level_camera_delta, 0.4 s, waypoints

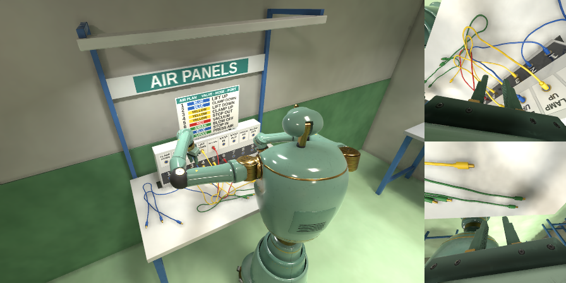R 337 938 1065, 29 89 -34, 76 0 65, 31. L -144 803 1001, 13 98 16, -82 1 58, 31. Base. Camera 1079, -2 55 83, 100 4 0

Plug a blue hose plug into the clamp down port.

R499500500500500500500 L500500499501499500500 B484561523
